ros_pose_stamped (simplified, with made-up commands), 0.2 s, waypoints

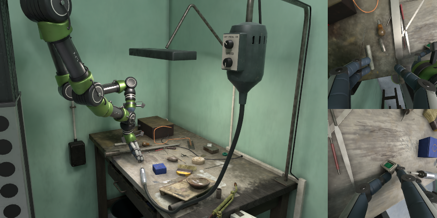R 465 85 17, 22 -40 -89, 8 -90 43, 18, tips 0 11 142, 12 36 158, -12 57 147. L 482 253 155, 2 8 -100, -22 -97 -9, 52, tips 0 35 145, 12 -34 146, -12 -34 146. Base. Camera 82 -1252 645, 36 90 -25, 93 -37 1
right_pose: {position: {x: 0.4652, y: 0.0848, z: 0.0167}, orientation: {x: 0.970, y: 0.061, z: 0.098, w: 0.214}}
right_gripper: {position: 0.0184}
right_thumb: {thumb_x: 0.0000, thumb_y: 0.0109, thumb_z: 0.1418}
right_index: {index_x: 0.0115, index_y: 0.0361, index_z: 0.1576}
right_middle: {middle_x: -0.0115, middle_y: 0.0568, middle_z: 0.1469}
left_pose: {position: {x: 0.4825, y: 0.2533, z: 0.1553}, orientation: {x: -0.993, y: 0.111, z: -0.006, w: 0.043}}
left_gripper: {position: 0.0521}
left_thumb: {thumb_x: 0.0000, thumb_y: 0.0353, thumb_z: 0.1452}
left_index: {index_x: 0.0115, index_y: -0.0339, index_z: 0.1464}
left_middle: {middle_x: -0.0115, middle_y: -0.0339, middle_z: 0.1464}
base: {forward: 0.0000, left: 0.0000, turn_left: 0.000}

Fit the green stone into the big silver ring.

right_pose: {position: {x: 0.4609, y: 0.0810, z: 0.0148}, orientation: {x: 0.964, y: 0.132, z: 0.113, w: 0.203}}
right_gripper: {position: 0.0034}
right_thumb: {thumb_x: 0.0000, thumb_y: 0.0171, thumb_z: 0.1380}
right_index: {index_x: 0.0115, index_y: 0.0157, index_z: 0.1562}
right_middle: {middle_x: -0.0115, middle_y: 0.0571, middle_z: 0.1469}
left_pose: {position: {x: 0.4826, y: 0.2534, z: 0.1553}, orientation: {x: -0.993, y: 0.111, z: -0.006, w: 0.043}}
left_gripper: {position: 0.0522}
left_thumb: {thumb_x: 0.0000, thumb_y: 0.0360, thumb_z: 0.1450}
left_index: {index_x: 0.0115, index_y: -0.0338, index_z: 0.1465}
left_middle: {middle_x: -0.0115, middle_y: -0.0340, middle_z: 0.1463}
